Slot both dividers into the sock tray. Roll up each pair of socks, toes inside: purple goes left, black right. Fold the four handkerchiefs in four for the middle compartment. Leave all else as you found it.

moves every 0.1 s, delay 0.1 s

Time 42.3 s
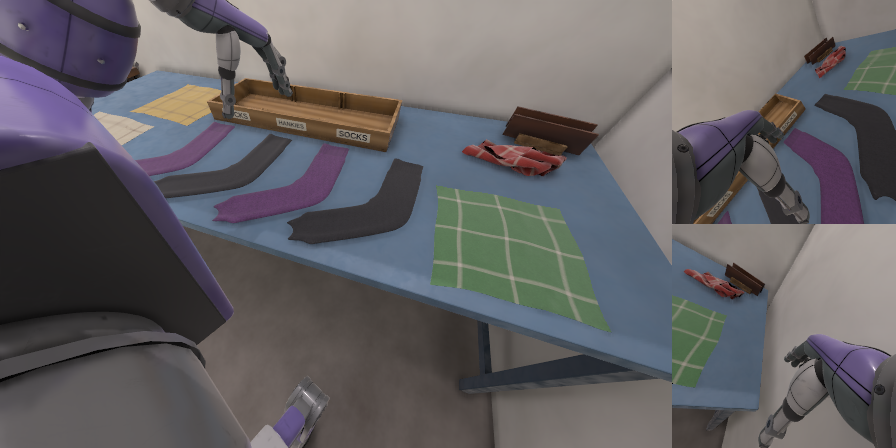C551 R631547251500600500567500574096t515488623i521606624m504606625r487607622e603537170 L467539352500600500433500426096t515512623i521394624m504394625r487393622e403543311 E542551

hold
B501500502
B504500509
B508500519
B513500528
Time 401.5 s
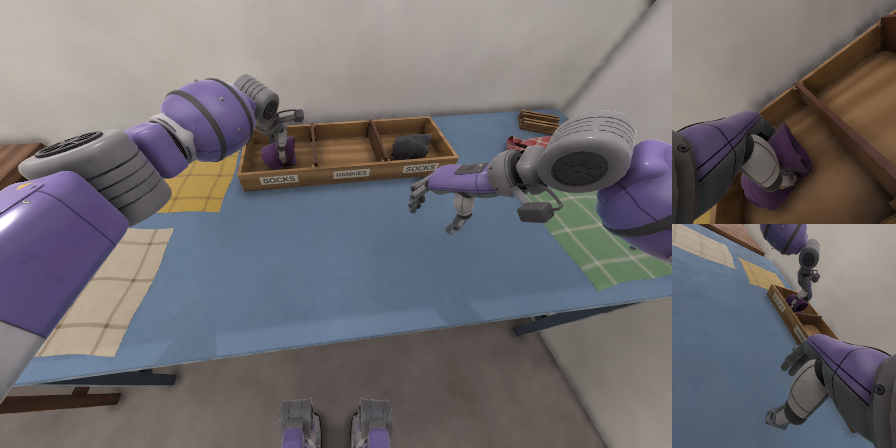C554 R547586319500600500428500570062t515508625i521586625m504586626r487586622e619544251 L462603389501600493510493401022t515472625i521435625m504435625r487440621e433544300 E500554

Lt500507500i500493500m500493500r500489500
Lt500506500i500494500r500490500
hold
hold
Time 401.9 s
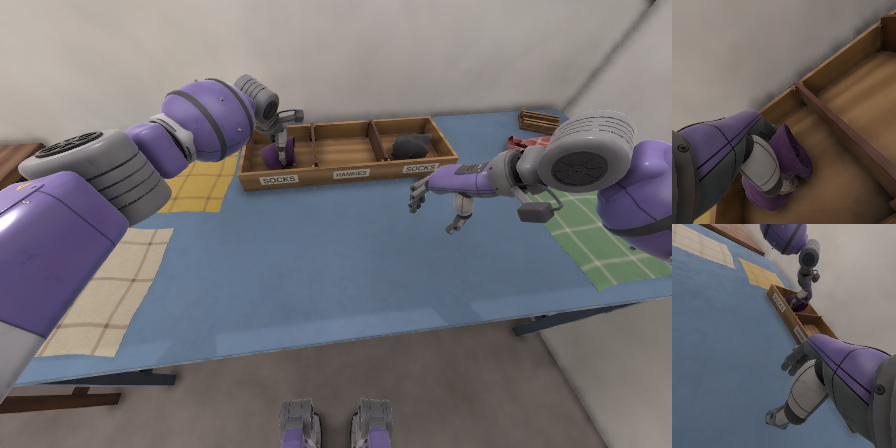C554 R547586319500600500428500570062t515508625i521586625m504586626r487586622e619544251 L462603389501600493510493401036t515479624i521428625m504428625r487427621e433544300 E500554

hold
Lt500503500i500497500m500497500r500497500
Lm500496500
L500500501
hold
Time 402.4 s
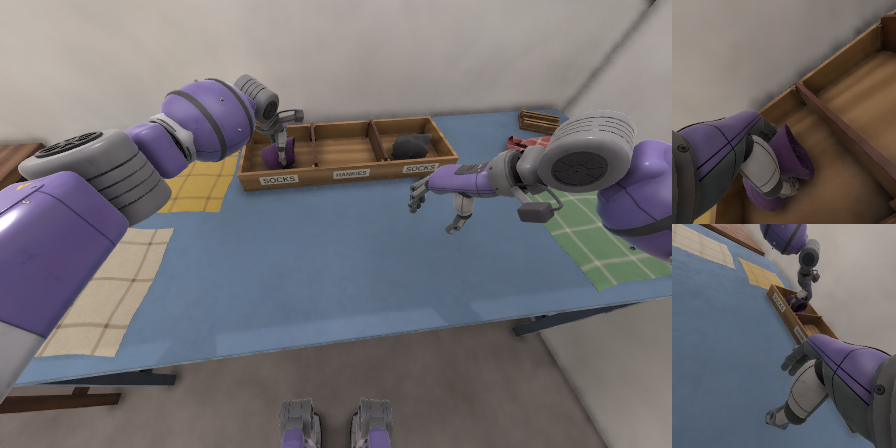C554 R547586319500600500428500570062t515508625i521586625m504586626r487586622e619544251 L461603389501600493510493401043t515482624i521424625m504424625r487424621e433544300 E500554

Lt500503500i500497500m500498500r500497500
L500500500t500504500i500496500m500497500r500496500
hold
Lm500498500
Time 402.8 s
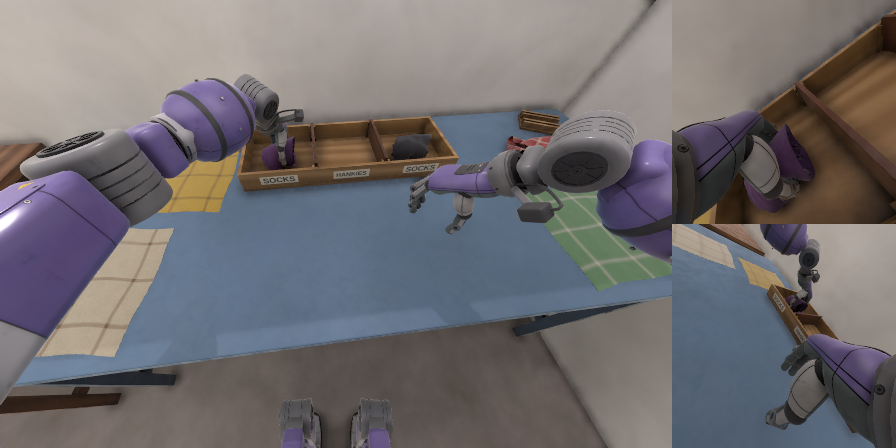C554 R547586319500600500428500570062t515508625i521586625m504586626r487586622e619544251 L462603390501600493510493401050t515486624i521421625m504421625r487420621e433544300 E500554

Lt500502500i500498500m500498500r500498500
Lt500504500i500496500m500496500r500496500
hold
hold
L500500501t500502500i499499500m500498500r500498500
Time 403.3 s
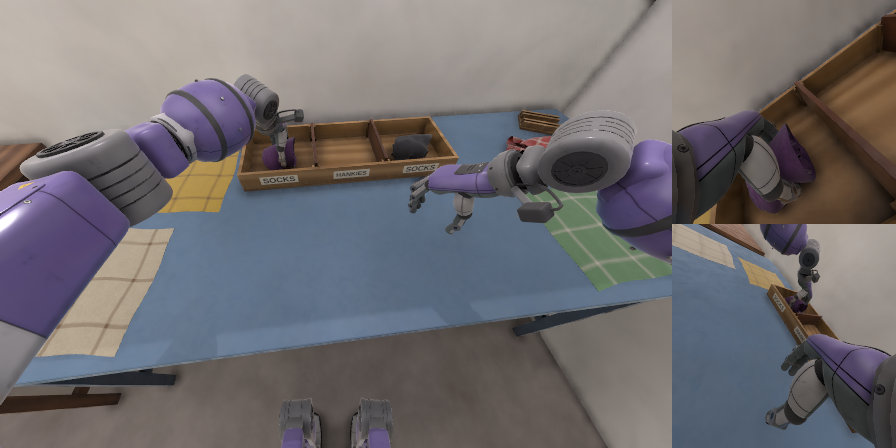C554 R547586319500600500428500570062t515508625i521586625m504586626r487586622e619544251 L462603390501600493510493401057t515489624i522417625m504417625r487416621e433544300 E500554

Lt500504500i499497500m500496500r500496500
Li500497500
hold
Lt500502500i500498500m500499500
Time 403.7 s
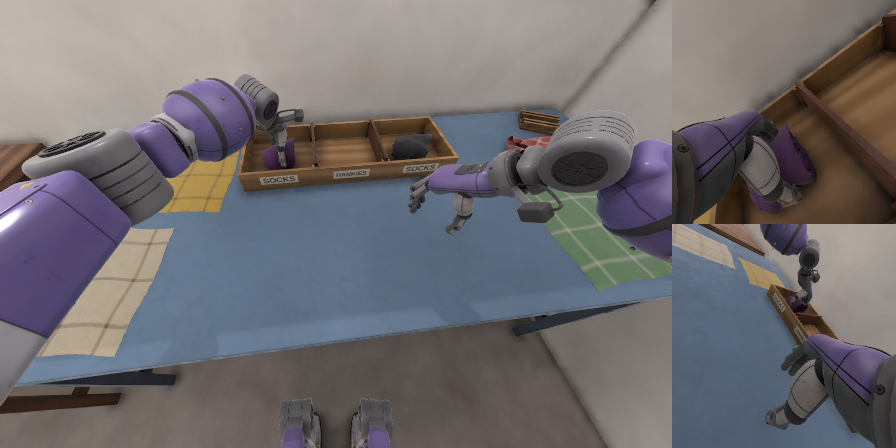C554 R547586319500600500428500570062t515508625i521586625m504586626r487586622e619544251 L461603390501600493510493401064t515493624i521414625m504413625r487413621e434544300 E500554

Lt500504500i500496500m500497500r501497500
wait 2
Lr500499500
hold
Lt501502500i500498500m500498500r500498500
Lt501503500i500496500m500496500r500496500
L500500501i500497500
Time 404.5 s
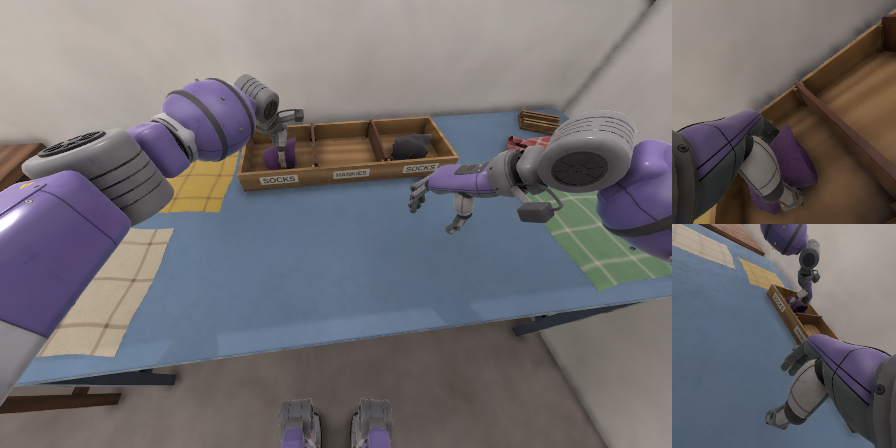C554 R547586319500600500428500570062t515508625i521586625m504586626r487586622e619544251 L462603390501600493510493401074t515498624i521408625m504409625r488408622e434544300 E500554

Lt500502500
Lt500502500i500499500m500498500r500499500
Lt500504500i500496500m500496500r500497500
Lr500497500
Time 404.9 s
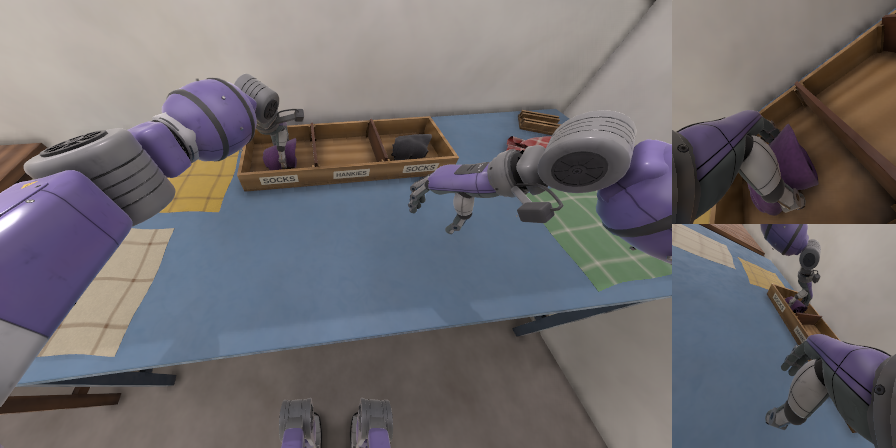C554 R547586319500600500428500570062t515508625i521586625m504586626r487586622e619544251 L462603390501600493510493401081t515501624i521405626m504405625r488405622e434544300 E500554

Li500498500
Lt500502500i500499500m500498500r500498500
Lt500504500i500497500m500496500r500496500
L499499500
hold
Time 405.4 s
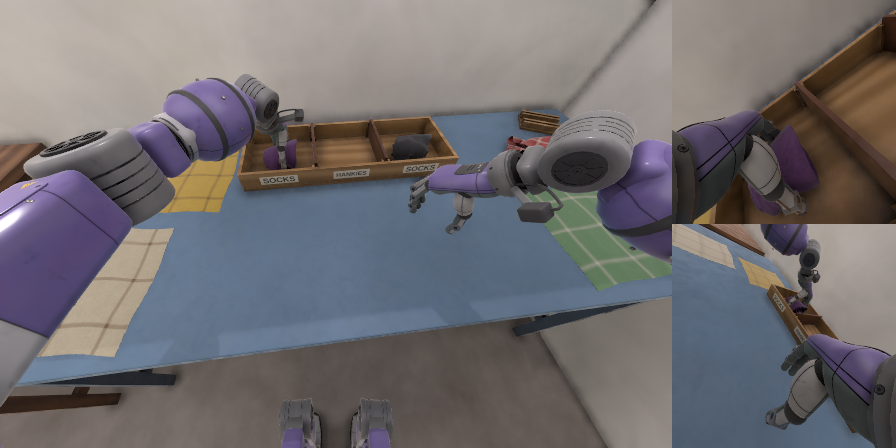C554 R547586319500600500428500570062t515508625i521586625m504586626r487586622e619544251 L461603390501600493510493401091t515507624i521400625m504400625r488400622e434544300 E500554

Lt500501500i500498500m500498500r500498500
Lt500503500i500496500m500497501r500496500
hold
L501499501m500498500
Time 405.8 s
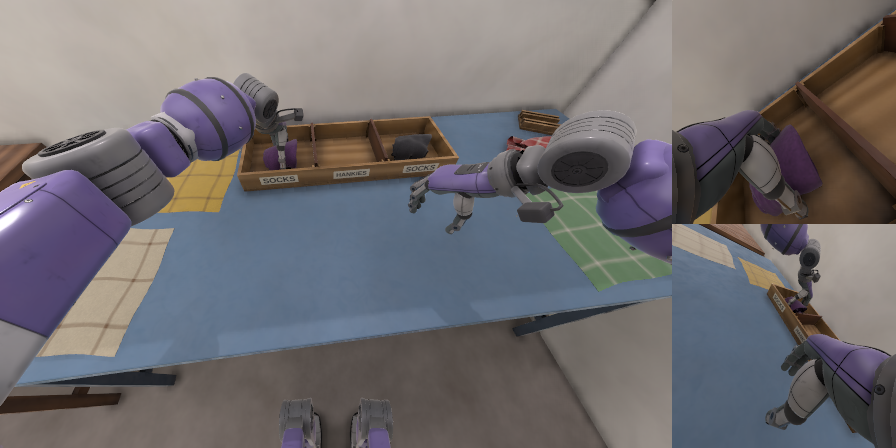C554 R547586319500600500428500570062t515508625i521586625m504586626r487586622e619544251 L461603390501600493510493401096t515510624i521397625m504397626r488396622e434544300 E500554

L501498501t500502499i500498499m500498499r500498500
L500488500501500500500
L499478499502500500500
L499471499503500500500t500502500i500496499m500498501r500499500
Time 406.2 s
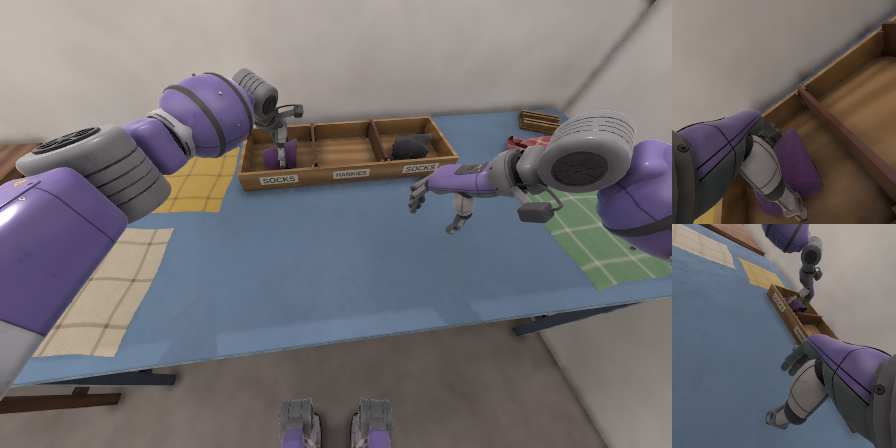C554 R547586319500600500428500570062t515508625i521586625m504586626r487586622e619544251 L461597390501600495510495401096t515511623i521399626m504395625r488394622e432542300 E500554

L499469498503500501500t500501500m500499500
L499468495503500501500e483485497
L499469491504500500500e479486496
L498471488505500500500
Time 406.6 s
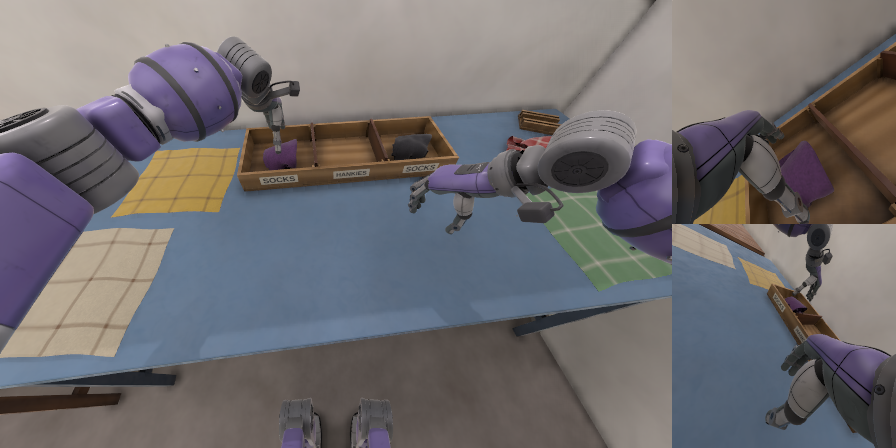C554 R547586318500600500428500570062t515508625i521586625m504586626r487586622e619544251 L461584388500600501510501400096t515512623i521396625m504394625r488393622e424536298 E500554

L497472485505500501500
L497477482504500501500
L497482480504500500500
L498487483503500500500
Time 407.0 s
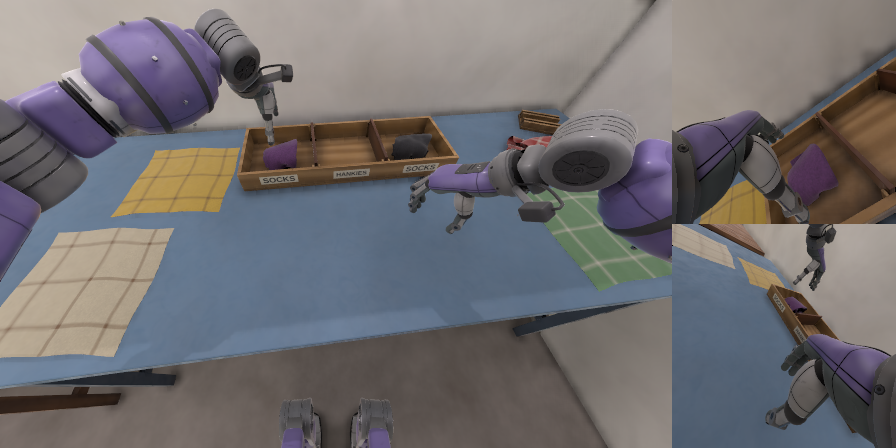C554 R547586318500600500428500570062t515508625i521586625m504586626r487586622e619544251 L460573381499600508510508401096t515512623i521396625m504394625r488393622e414533294 E500554

L498491488502500500500
L499495495
hold
hold
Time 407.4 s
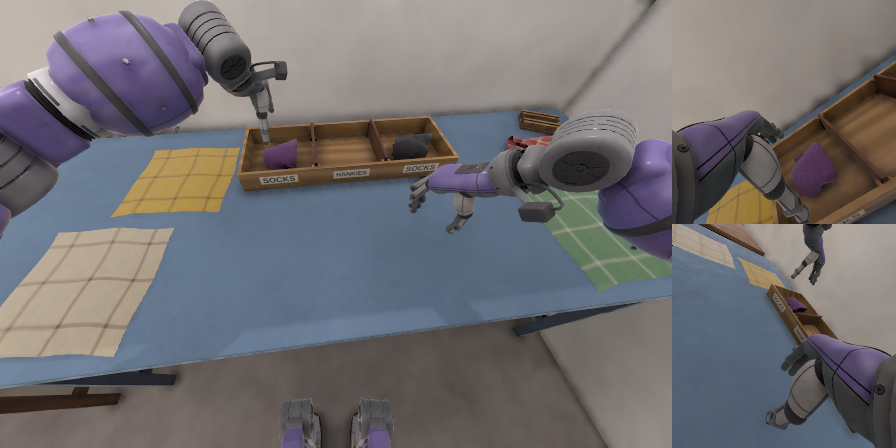C554 R547586318500600500428500570062t515508625i521586625m504586626r487586622e619544251 L459571378499599510510511401096t515512623i521396625m504394625r488393622e411533293 E500554

hold
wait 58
B500501500
B499504501
B498507503
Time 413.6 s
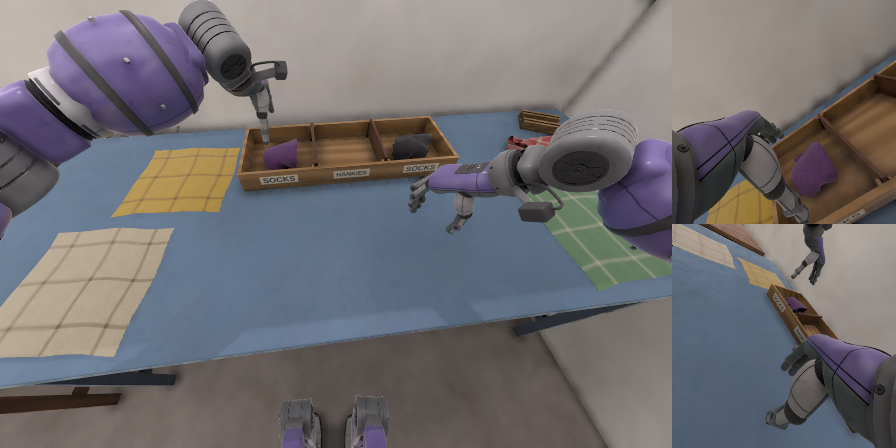C554 R547586318500600500428500570062t515508625i521586625m504586626r487586622e618544251 L459571378499599510510510401096t515512623i521396625m504394625r488393622e411533293 E500554

L499500499 B497510504
B496514506
B496517507
B495519508
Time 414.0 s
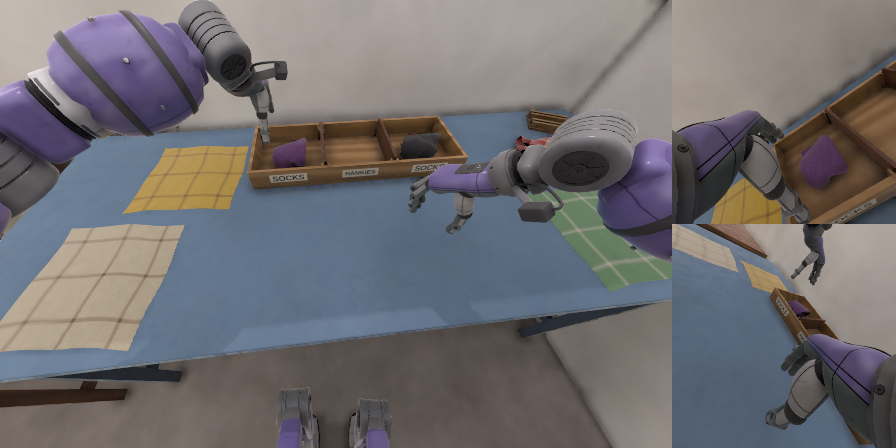C554 R547586318500600500428500570062t515508625i521586625m504586626r487586622e619544251 L459571378499599510510510401096t515512623i521396625m504394625r488393622e411533293 E500554

B494522508
B493525509
B492528511
B491530512
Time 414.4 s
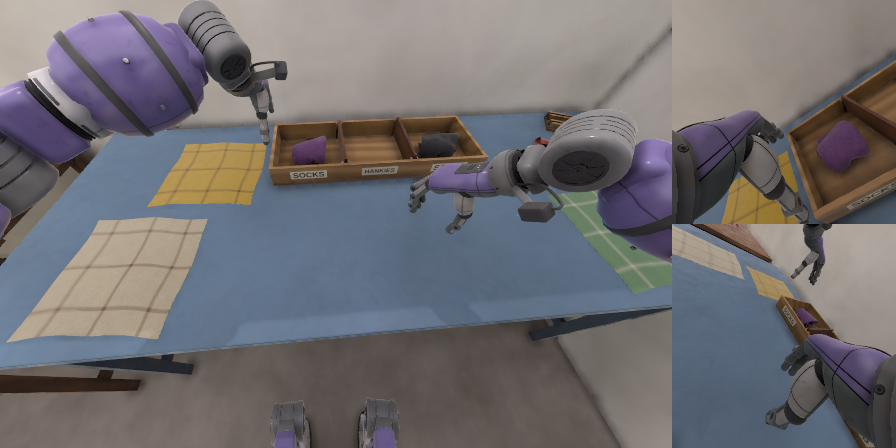C554 R547586318500600500428500570062t515508625i521586625m504586626r487586622e619544251 L459571378499599510510510401096t515512623i521396625m504394625r488393622e411533293 E500554

B491532513
B491533513
B490535513
B490536514
